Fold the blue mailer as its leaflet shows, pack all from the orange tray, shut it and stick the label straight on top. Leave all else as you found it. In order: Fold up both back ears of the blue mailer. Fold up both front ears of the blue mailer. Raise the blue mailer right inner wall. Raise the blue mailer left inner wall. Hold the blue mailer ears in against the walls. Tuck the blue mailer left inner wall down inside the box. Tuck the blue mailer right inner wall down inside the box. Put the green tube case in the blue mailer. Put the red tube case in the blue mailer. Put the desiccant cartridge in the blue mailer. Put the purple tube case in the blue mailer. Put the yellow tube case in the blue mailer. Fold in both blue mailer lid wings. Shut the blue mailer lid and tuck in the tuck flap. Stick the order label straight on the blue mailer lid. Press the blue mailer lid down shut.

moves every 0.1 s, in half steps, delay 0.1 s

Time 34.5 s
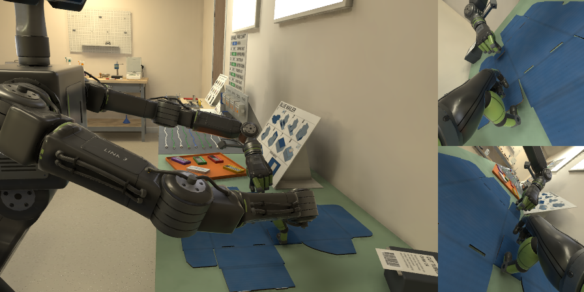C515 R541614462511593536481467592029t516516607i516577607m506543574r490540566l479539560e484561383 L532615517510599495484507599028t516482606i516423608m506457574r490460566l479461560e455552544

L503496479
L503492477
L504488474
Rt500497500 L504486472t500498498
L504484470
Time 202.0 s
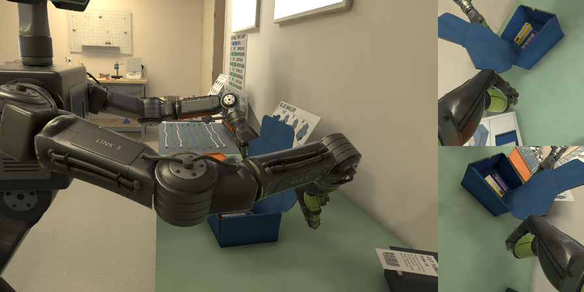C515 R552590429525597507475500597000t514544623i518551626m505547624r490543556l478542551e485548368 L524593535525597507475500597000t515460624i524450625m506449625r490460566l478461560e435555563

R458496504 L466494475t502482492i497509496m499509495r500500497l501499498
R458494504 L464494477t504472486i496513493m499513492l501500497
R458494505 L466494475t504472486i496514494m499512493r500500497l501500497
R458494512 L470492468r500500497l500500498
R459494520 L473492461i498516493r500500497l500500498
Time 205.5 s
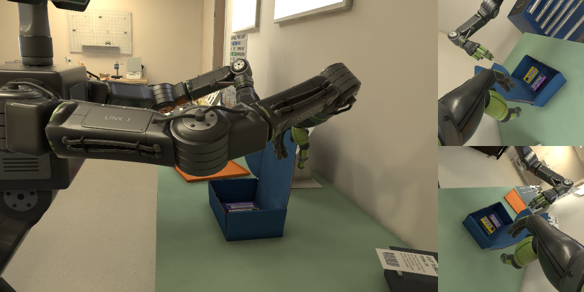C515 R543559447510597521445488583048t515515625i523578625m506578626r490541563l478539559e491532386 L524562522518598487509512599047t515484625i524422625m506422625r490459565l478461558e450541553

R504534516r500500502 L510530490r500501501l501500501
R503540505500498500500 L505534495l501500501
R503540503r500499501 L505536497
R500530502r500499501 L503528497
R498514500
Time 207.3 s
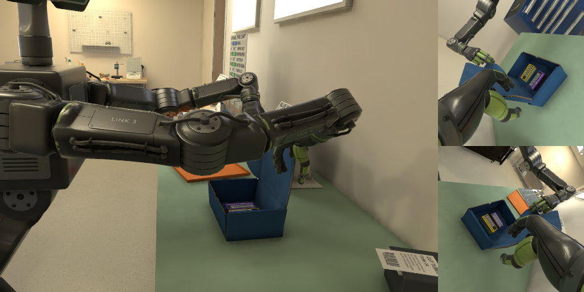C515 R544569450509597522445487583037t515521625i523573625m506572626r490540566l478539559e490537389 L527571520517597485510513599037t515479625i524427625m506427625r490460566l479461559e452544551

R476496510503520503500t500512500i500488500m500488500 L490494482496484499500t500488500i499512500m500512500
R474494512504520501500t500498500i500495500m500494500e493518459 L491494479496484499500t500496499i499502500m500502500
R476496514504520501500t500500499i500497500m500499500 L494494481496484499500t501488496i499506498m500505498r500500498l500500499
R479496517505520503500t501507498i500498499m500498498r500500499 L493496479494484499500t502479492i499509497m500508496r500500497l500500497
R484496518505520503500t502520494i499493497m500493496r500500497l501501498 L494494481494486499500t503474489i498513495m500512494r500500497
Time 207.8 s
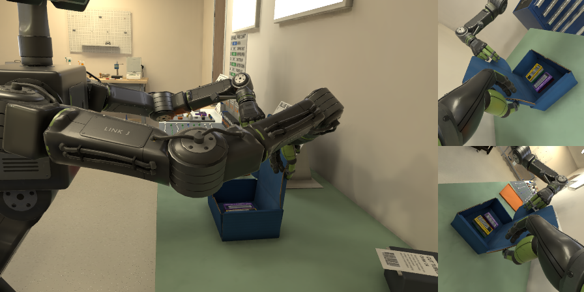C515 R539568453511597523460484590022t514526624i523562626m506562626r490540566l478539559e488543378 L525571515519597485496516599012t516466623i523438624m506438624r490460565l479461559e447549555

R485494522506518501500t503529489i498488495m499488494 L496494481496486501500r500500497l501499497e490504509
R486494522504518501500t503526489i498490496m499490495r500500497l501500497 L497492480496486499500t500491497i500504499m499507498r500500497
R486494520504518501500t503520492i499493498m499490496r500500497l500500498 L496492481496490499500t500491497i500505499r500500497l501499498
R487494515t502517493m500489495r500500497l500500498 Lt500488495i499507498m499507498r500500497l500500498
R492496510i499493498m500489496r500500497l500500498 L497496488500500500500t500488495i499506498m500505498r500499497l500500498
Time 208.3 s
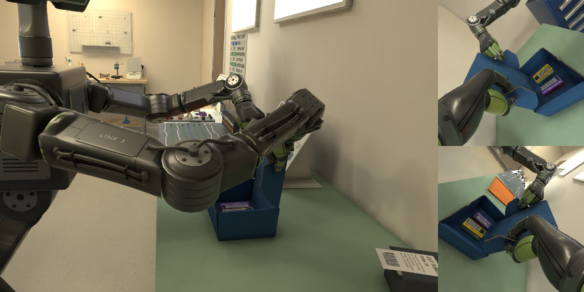C515 R536567458514596525477479595000t516541621i522553622m506555623r490540561l479539555e487545373 L525570512522596483484521596000t517457621i523444623m505444623r490460559l479460553e444551558

Rt500514495i499494498m500492497r500501497l500501498 Lt500490497l500499499
Rt499508498i500498500m499495499r500501497l500501498 Lt499494498i500504499m500503499l500499499
Rt498504499i501500500m500498499 Lt499497500i500502500m500501500r499499499
Rt498501500i501501501m500499500r500501498l500501499 Lt498500500i500501500m500500501l499499500
Rm500498499 Lr500498499
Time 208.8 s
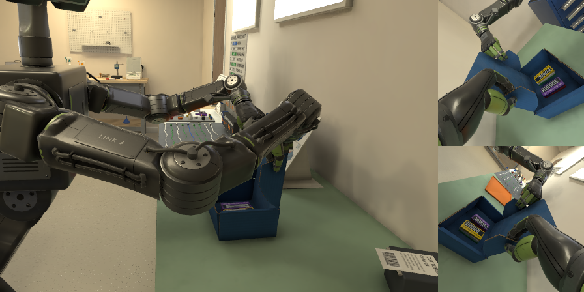C515 R536567458513596525477478595001t515539622i523554623m506555624r490541557l478540552e487546374 L525570512522596482483521596000t516459622i523444624m506444623r490459557l478459551e443551558

Rt500508497i500498499m500495498r499502500l500501500 Lt500492497i499504499m500503499r500499500l500499501
R495498505498498498500t501514495i499496498m500494497r499501500l500501500 L498498492t501487495i499506498m500505497r500499500
hold
Rt501515495i499496499m499493497 Lt502486495i499506498m500506498
Rt501514495m499492497r500501499
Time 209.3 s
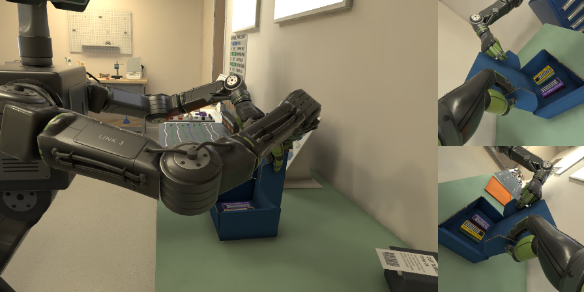C515 R536567458513596525478478595000t515540622i522553623m506554623r490542557l478541551e487546374 L525570512522596482483521596000t515459622i523445624m506445623r490457557l478459551e443551558

Ri499495499 Li499507498r500500499
R493498504499496496500t501515494i499494498m499491496 L494498491502504498500t502485494i499508497m499506497
R480504501512494489500 L482504492494506485500
R465510498524492480500 L467510491486508473500
R457516493529490475500 L459516493482510467500
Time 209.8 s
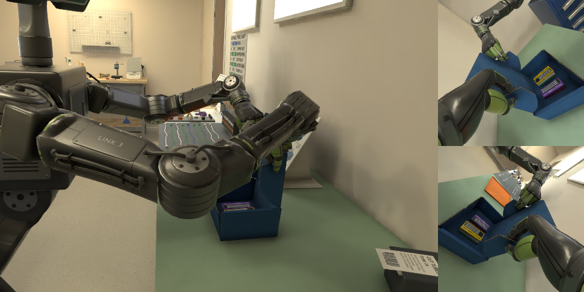C515 R534568459517593532475473593000t515539623i522552624m505553624r490543556l478541551e484551368 L523571511528593478487526596000t515459622i523446624m506445624r490457556l478458551e438555561

R459518491527490475500e462550451 L457518493484510467500
R463522490519492477500 L461520492491506471500
R465526492514496478500 L465524492496504474500
R468530493510498479500 L470528493501504477500
R470532495506498480500 L470530493502502481500
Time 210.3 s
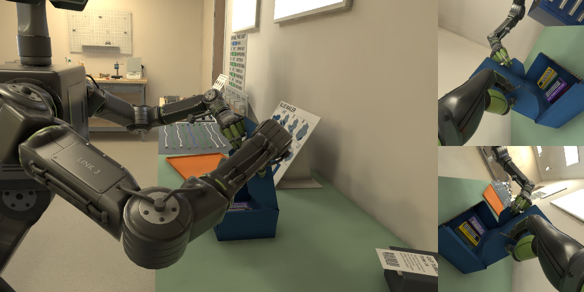C515 R524573457536579550462463585000t514540622i523554624m505553624r490543556l478541551e475561356 L513576509552579468501537593000t515458622i523445625m505445624r490457556l478458551e422565566

R474536496502498483500 L473532492504502483500
R476540495502498483500 L475536491505502485500
R479542497502498483500t502513495i499492496m500491495 L478538493505502485500
R479544497503498485500 L480542492505500485500i499510496m500505498r500499500l500500499e462514505
R479546499503500485500 L482544492504500483500e464514502
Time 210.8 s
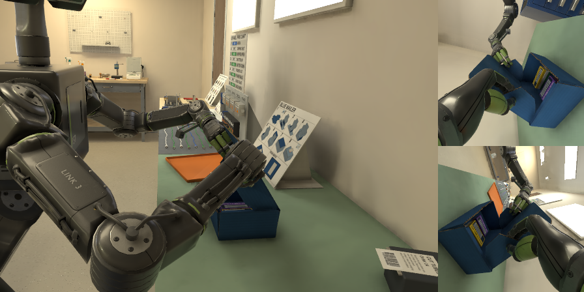C515 R519579455547570553456466583000t512541622i523554624m506554624r490543556l478541551e467567350 L508582508563571470507533594000t513458622i523445625m505445624r490458556l478458551e411569568

R481548498502500483500t506514495i499492497 L482544492505502485500t506486495m500506498
R485550499500498484500 L484546493505502485500
R490548500501498485500t509515495 L488544492505502485500
R494536501 L494532493t508485494
hold
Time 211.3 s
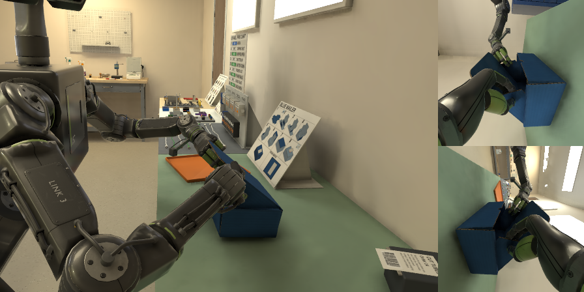C515 R515588455559558556451471582000t510539623i524552624m506553624r490543555l478541551e460573347 L504591507576560473512528595000t512459622i524446624m506445624r490457555l478458551e402573566

Rt510516494i498493497 Lt510484493
hold
hold
Rt508513496i499495498m500494497 Lt507488496i498507497m500504498
Rt502504499i500498499m500498499 Lt502496499i499503499m500501499
Rt500499500i500501500m500501500 Lt499501500i500499500m500499500
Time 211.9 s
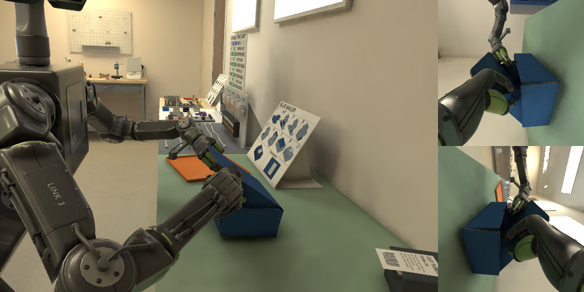C515 R515589455559558556451471582000t511539623i523553624m506553624r490543555l478541551e460573347 L504592508576560473512528595000t513459622i523445624m506445624r490457555l478458551e402573566

R500510502497500503500t500497500i500503500m500503500 Lt500503500i501497500m500497500
Rt501495500i500505500m500505500 Lt500504500i501495500m500495500
Rt503490501i500511501m500511501r500498503l500500501 Lt502510501i500490501m500490501r500503503l501501504
Rt504489501i500510501m500510501r500499503l501498505 Lt503512501r500501503l500501503
Rt503494501m500507501r500498506l501499504 Lt504511501r500502506l501502505
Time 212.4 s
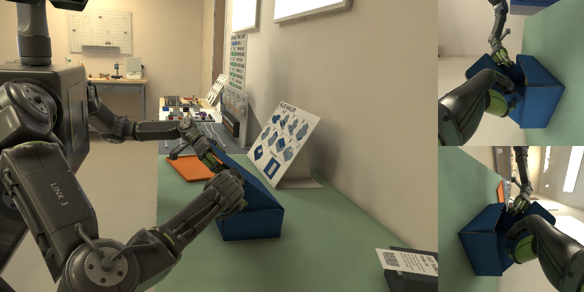C515 R515590455558560555451472582021t513528624i523563625m506564625r490542558l478541553e460573347 L504593507574561472512528595020t513470624i524436625m506436625r490459558l478459553e403573566

Rt502499500i500503500r500499503l501498504 Lt502504501i500498500m501498500l500501502
R500498498t501501500r500500502l501498503 Lt500500501i500499500l500500502
Rm500501500r500500502l501499503 Lt500498500r500500502l500500502
Ri500501501 Lt500498500r500500502
Rr500500502 Lr500500502
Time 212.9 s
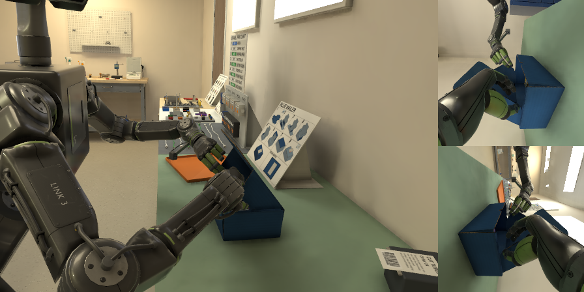C515 R515590455558560555451472582026t515527624i523567626m506567625r490541564l479539559e460573347 L504593507574561472512528595024t515473624i524434625m507434625r490460564l478460558e403573566

Rr500500502l500501501 Lr500500502l501500502
R498496498r500500502 Lr500500502
R493488497 L493492497
R487476497r500499501 L489484496
R480458492498500502500 L485470497
R475446487495502507500e511460477 L479460499501500504500
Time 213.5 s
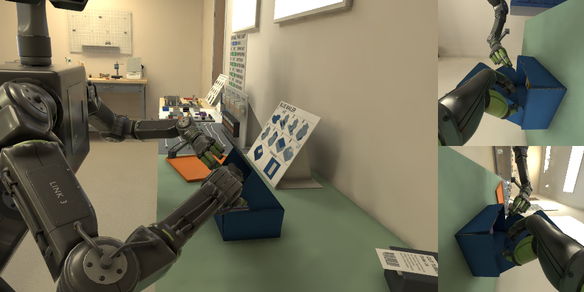C515 R512584454557561554452472583026t515527624i523567626m506567625r490540566l479539559e460571345 L502588507574561472512528595024t515473624i524434625m507434625r490460566l479460559e402572568

R481438471486508520500 L475452506503498512500
R487438454477514534500 L475446516505494521500
R493440444471518544500 L478444528506490534500
R498442445472520547500 L480446537508488543500
R498438453476524547500 L485450542509488547500
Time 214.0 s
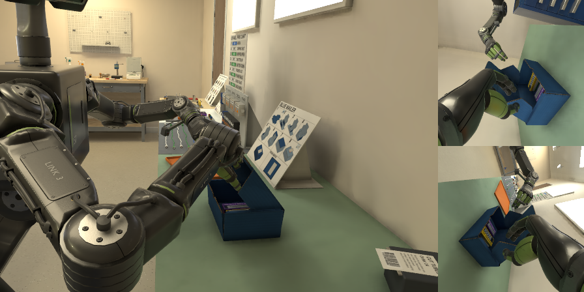C515 R509569441537587531473478594026t515527624i523567626m506567625r490540566l479539559e466555341 L496575514555581482497524597024t515473624i524434625m507434625r490460566l479460559e403558574

R493430463480532546500 L492454547511486549500
R488422482489540540500 L508460545511486549500
R484416500497548533500 L524464544513488548500
R480416511504552526500 L550476538514492544500
R479418517507552521500 L567486532513496538500
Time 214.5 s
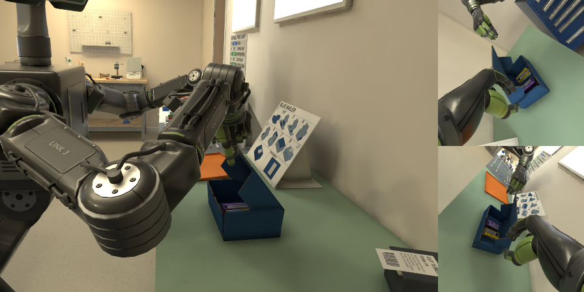C515 R505551438518597517514481597025t515527624i523567626m506567625r490540566l479539559e473541343 L500568526521598495481510598024t515473624i524434625m507434625r490460566l479460559e422551571

R483432516508544517500 L565494522511498528500
R486450511507532511500 L548496514508500519500
R489472505503518505500e505478503 L524498505506500509500
hold
R496496499 L498498498
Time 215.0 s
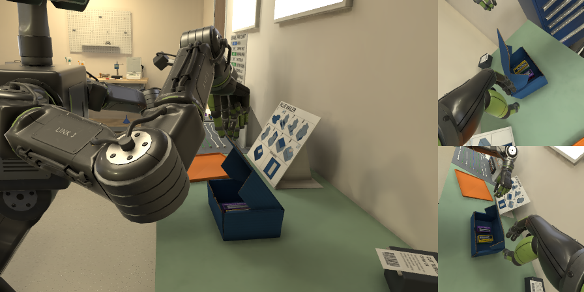C515 R502540441513598517539479590025t515527624i523567626m506567625r490540566l479539559e475534346 L510567530504600501479500598024t515473624i524434625m507434625r490460566l479460559e437546564

R498498500
R500498500
Rt500496501i501506501m500502500r500500501
Rt500485502i500517502m500512502r500499514l501498505
Rt500474501i499530500m499526502r498511539l501500525
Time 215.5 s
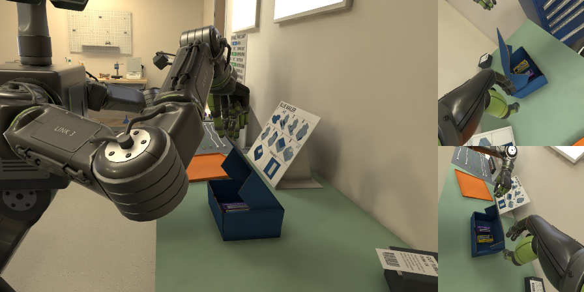C515 R503540441513598517539479590036t515521625i524574627m506571626r490539570l479539561e475534346 L510567530505600501479500598024t515473624i524434625m507434625r490460566l479460559e437547564

Rt501470499i497530498m498530501r495545553l497523546
Rt501476497i497518497r497561539l491557539
Rt500486497i499509497m499515497r499548515l493559517
Ri500504499r502524500l496538497
Rm500505499r501512498l500516494
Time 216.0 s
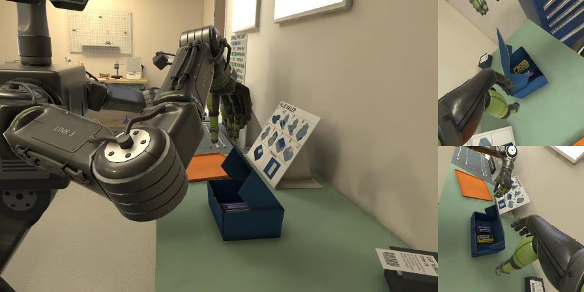C515 R503540441513598517539479590096t515488623i521606624m504606625r487601623l472599605e475534346 L510567530505600501479500598024t515473624i524434625m507434625r490460566l479460559e437547564

Rl500507496
hold
R498498502 Lt500506500i500494500m500494500
R504498518500504502500 Lt500518500i500482500m500482500
R511498539500506502500 Lt500526500i500474500m500478501
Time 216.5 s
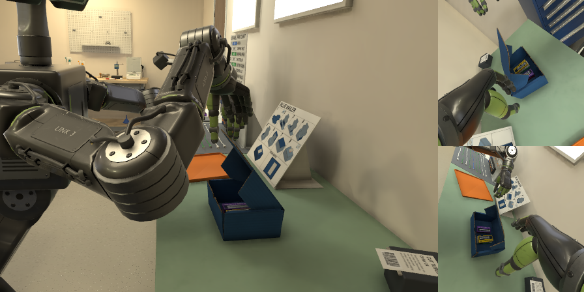C515 R503540442512598517540479589096t515488623i521606624m504607625r487607622l472601604e476534347 L510567529505600501479500598038t515480625i524426626m507426625r490460566l479460559e437547564

R517498564500510502500 Li500479500m500479500
R523500581500514502500 L500498498
R527498590500514502500 L512500489502498500500
R527498590502514502500 L525500476504494501500
R526498588502514500500 L544502459507490503500
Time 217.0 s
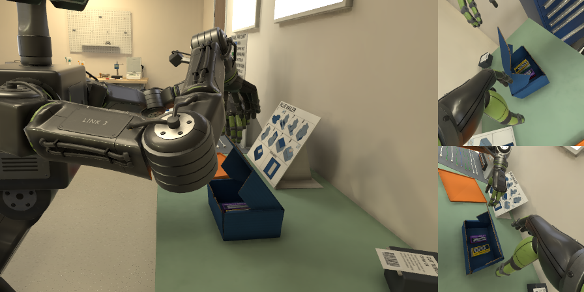C515 R510540466511598516551480583096t515488623i521606624m504607625r487607622l472601604e487531367 L514568527504600503476498597080t515500624i524406626m507406625r490460566l479460559e440546562

R527500584502514500500 L556504448509486502500
R531512575502514502500 L562506441509486502500
R536526559502510502500 L562506441509486502500
R535544535502506500500 L560506439509486502500e555474442
R525554513503502497500 L558508438509486502500e551476437
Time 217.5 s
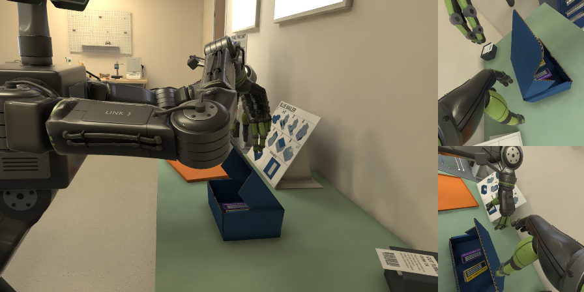C515 R519547482512598516559481578096t515488623i521606624m504607625r487607622l472601604e490532385 L531570512500599512464489593080t515500624i524406626m507405625r490460566l479460559e454542548

R491556496505500495500 L548512434509490502500e545484434
R456550486509500494500e492538465 L538516426506492501500
R439550483510500491500 L528522424
R439550483512500491500 L518526424
R444556486514500491500t501499500 L512536434
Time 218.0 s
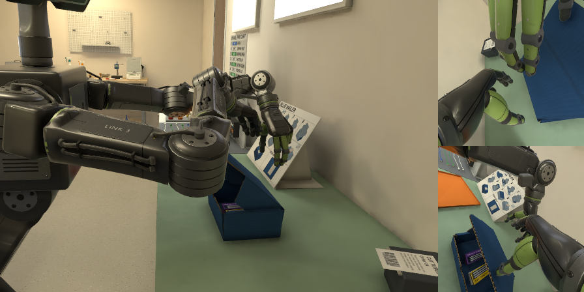C515 R509562479518595524557470576096t515489623i521606624m504607625r487607622l472602604e488543377 L540576493498599516460485590080t515500624i524406626m507405625r490460566l479460559e464541533

R450560487514500491500 L509546449
R456566487514500491500 L506556472
R463568490512500489500t501498499 L502560491
R472562492512500491500 L498560500
R478554495511500493500 L496554501
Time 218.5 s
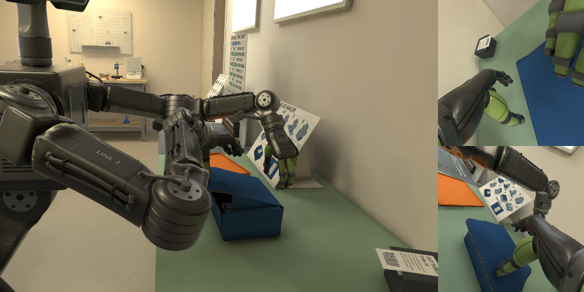C515 R500577477526590535554457572096t515488623i521606624m504607625r487607622l472602604e480561368 L541591488498599516460485590080t515500624i524406626m507405625r490460566l479460559e464548528

R483548496509500494500 L491544498
R487540497506500492500 L485532497
R491524498 L487526499
R496508499502500500500t501499499 L492524502
L493526504
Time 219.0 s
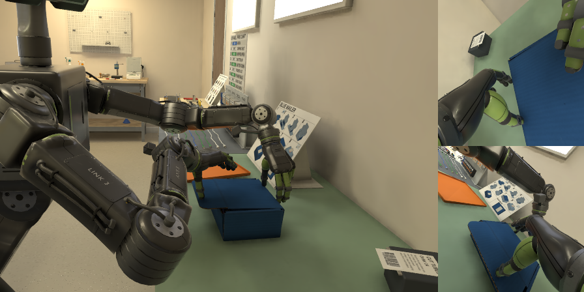C515 R497585476529587539552451570096t516488622i521606624m504607625r487607622l472602604e475569365 L540598487499599516460485590083t512504624i524406626m507405625r490460566l479460559e463553528

Rt501500500
Rt503502501 Lt505496501
Rt502504502 Lt506495501
Rt500506501 Lt506494502
Rt499504501 Lt507493502
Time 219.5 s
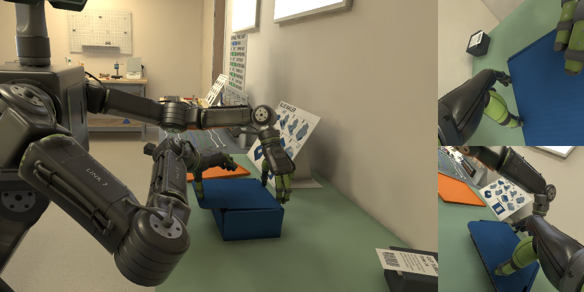C515 R498585476529587539552451570096t518492624i521606624m504607625r487607622l472602603e475569365 L540598486499598518460483590083t512504624i523405626m507405625r490460566l479460559e464552527

Rt498501500
Rt498497500 Lt505495501
R499500504t498495499 Lt503492501i500502500m500503500r500500499
R502500508 Lt503486502i500505501m500506500r500500497l500500497
Rt499497499 Lt503483502i500507501m499507500
